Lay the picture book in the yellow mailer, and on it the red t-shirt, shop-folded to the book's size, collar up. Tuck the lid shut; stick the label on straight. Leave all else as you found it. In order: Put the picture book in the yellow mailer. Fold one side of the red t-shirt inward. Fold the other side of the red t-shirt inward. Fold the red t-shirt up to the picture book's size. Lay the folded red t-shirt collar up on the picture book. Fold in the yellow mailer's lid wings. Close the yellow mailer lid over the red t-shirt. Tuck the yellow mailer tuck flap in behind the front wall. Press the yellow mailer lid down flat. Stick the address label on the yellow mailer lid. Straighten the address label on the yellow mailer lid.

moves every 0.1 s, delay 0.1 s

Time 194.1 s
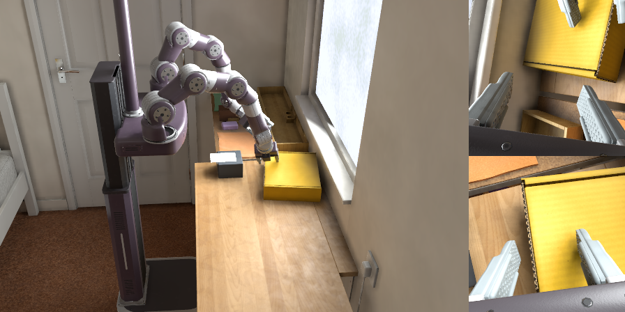C531 R540781715517581556598484495067e499674670 L537762743575550456444583499077e474668759

R499502499
R499502499
R499502499
hold
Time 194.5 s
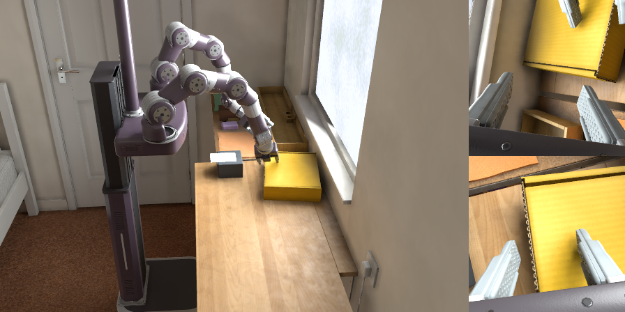C531 R540782715517581556598483495067e499674669 L537762743575550456444583499077e474668759

R499502499
R499503499
hold
R500499499500500500500
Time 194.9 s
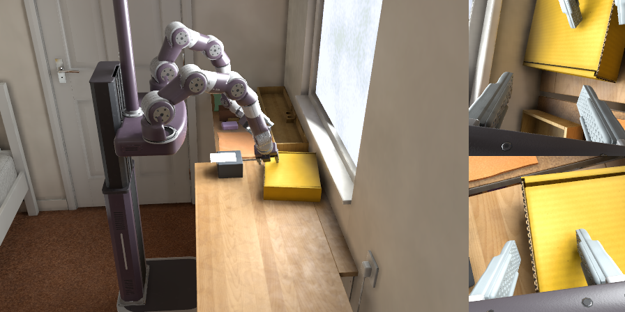C531 R540782715517581557598483495067e499675669 L537762743575550456444583499077e474668759

R499499499
hold
hold
hold
hold
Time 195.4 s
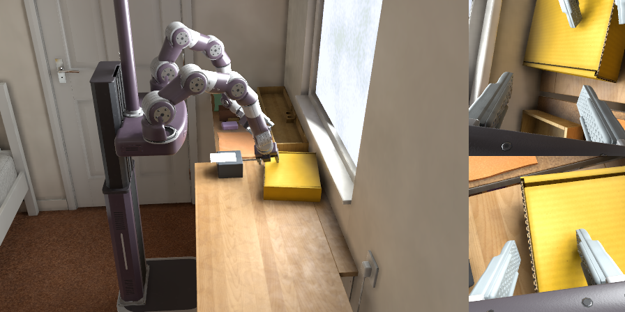C531 R540782715517581557598483495067e499674669 L537762743575550456444583499077e474668759

R498500500500500501500
R498501500
R498502499
R498503499
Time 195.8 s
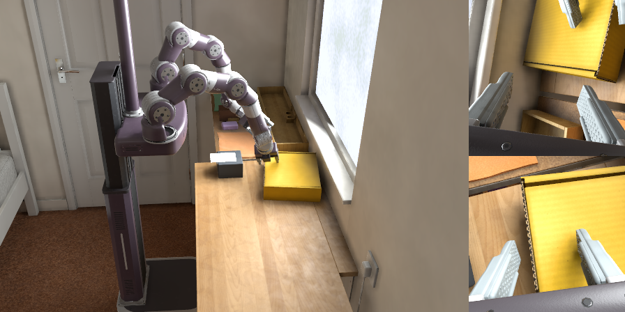C531 R540782715517581557598483495067e499674669 L537762742575550456444583499077e474668759

R498504499
hold
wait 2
R497504499
R495504499
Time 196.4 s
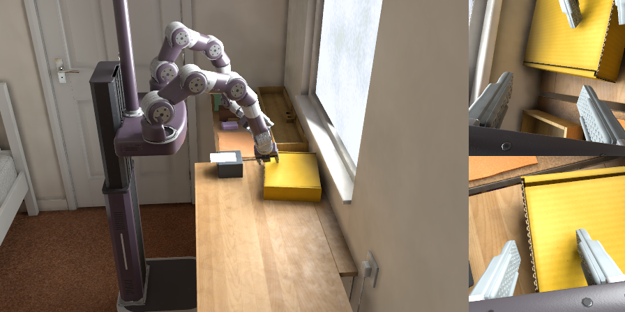C531 R540782715518580557598482495067e499675669 L537762743575550456444583499077e474668759

R493504499500499502500
R489504498
R486504497500498502497
R484504497
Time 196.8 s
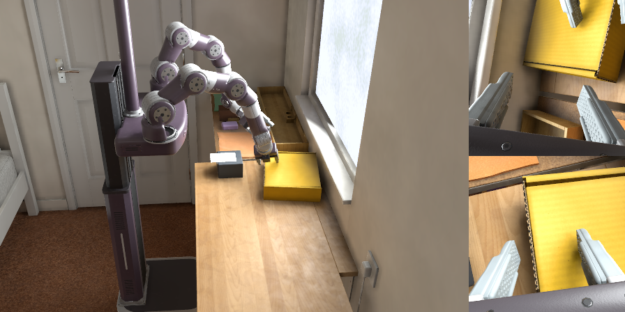C531 R539782715518580557598482495068e498675669 L538762743575550456444583499077e474668759

R485504497499499503500
R486504497499498503500
R487504497
R487505497499498502500
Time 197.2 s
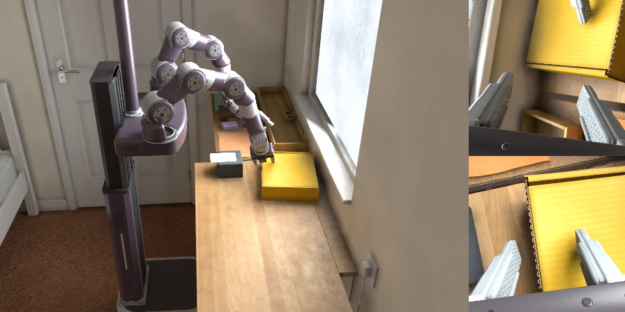C531 R535782714516580558598482498066e497674669 L537762743575550456444583499077e474668759

R486505497499498502500
R486504497500498503500
R488504498
R491505498
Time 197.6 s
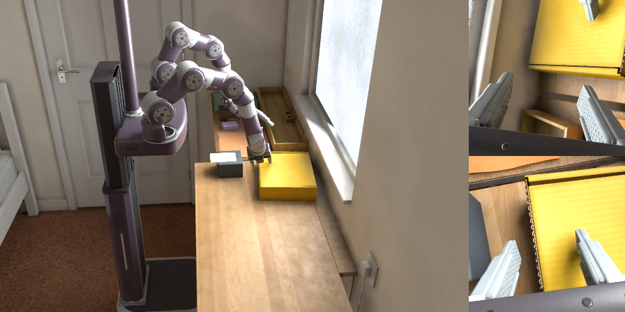C531 R531782713515580558598482500066e496673669 L537762743575550456444583499077e474668759

R492505498
hold
hold
hold
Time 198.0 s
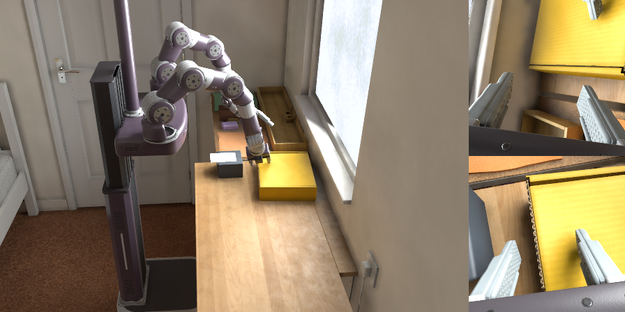C531 R530782713515580558598481501066e496673668 L537762743575550456444583499077e474668759

R493503499 L499498499500500502497
R494501499 L500496499500500504500
R495497499 L501493499500500507497
R496491499 L502491498500501510500
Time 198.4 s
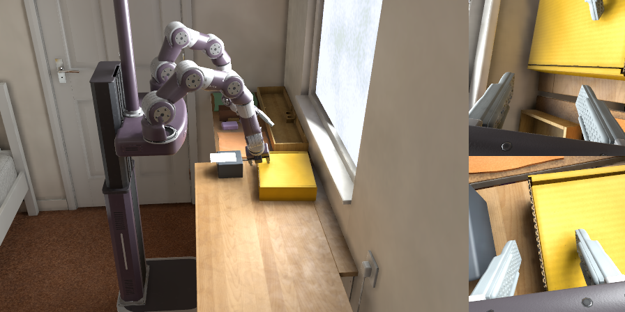C531 R530782713514580558598483501065e496672669 L538761743573553456440580498071e474667759

R499484499 L504488496500501513497
R499481499500499500491 L506487495500501514500
R499478498500499500500 L508486494500501515497
R498476498500500501493 L511486492500501516500
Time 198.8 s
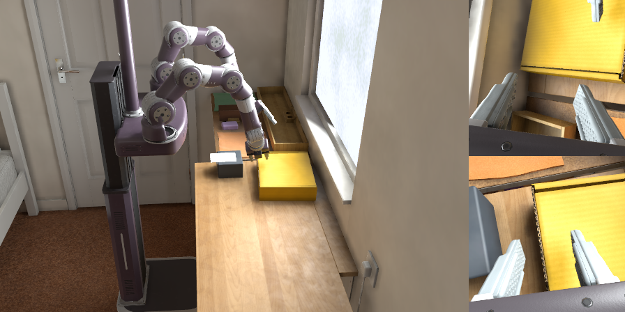C531 R529775713513581558599483501056e495667668 L540757741560566455426567499065e476658757

R498475498 L513487491501500515497
R497476497500500500492 L513488490501500514500
R496476496 L513488490500501514497
R495477496500500500494 L512489490500501513500
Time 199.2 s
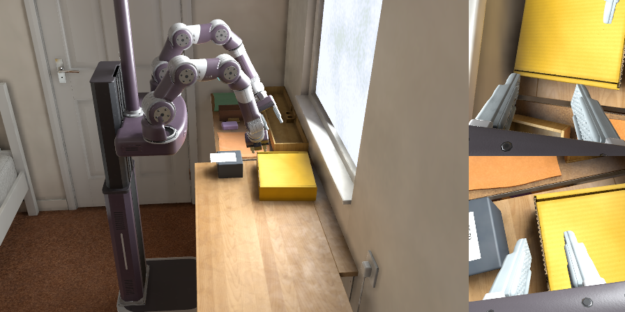C531 R528765712513581557599484501041e492657667 L546751737543578455412548500059e482649754

R495479497 L511491490500500511497
R495481497 L509492490500500509500
R496487498 L506495493500500506497
R497492499 L503497495500500504500
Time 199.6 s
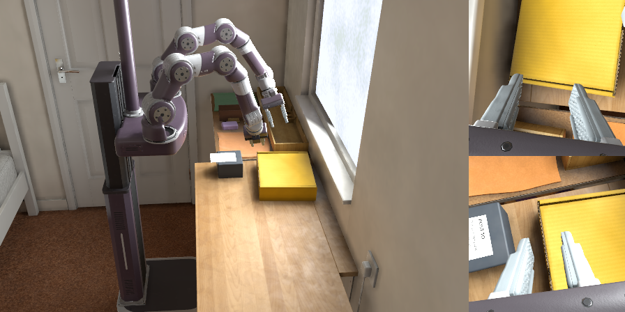C531 R527756710513581557599483501035e489649665 L551748734530584455406534501053e488647751

R498496499 L501498498500500502497
R499498499501499500497
L499499500500500500497
R499500500500500500500
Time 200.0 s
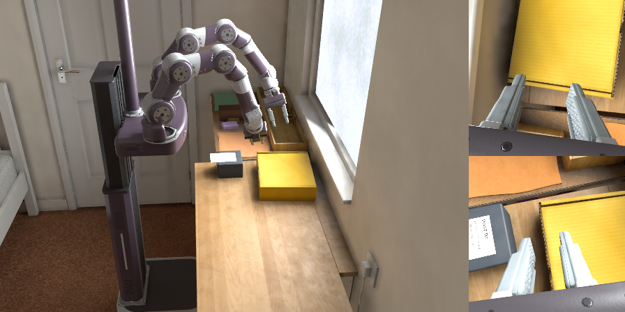C531 R526755710512581558599484502032e488647664 L552748733527585455405531501047e490648750

L499499499500500499497
hold
R498499499 L499499499500500500497
hold
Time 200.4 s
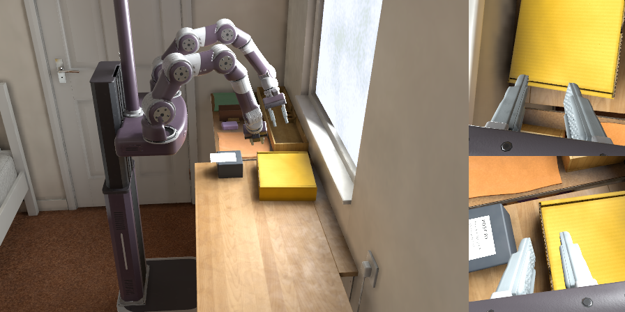C531 R526755710512581558599484501032e488647665 L552747733528585455405531501041e490648750

L499499499500500500497
hold
L499499500500500500497
hold
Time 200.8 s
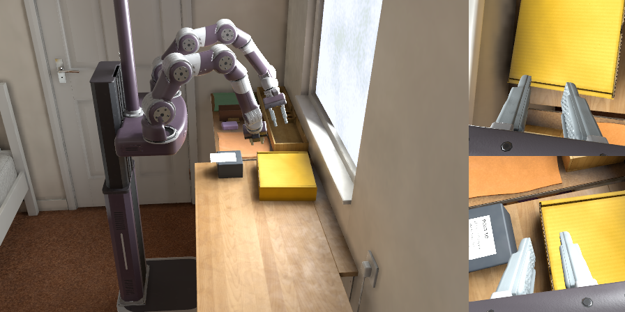C531 R526755710512581558599484501032e488647665 L552747733527585455405531501035e490648750

L498499499500500500497
hold
L499499499500500500497
hold
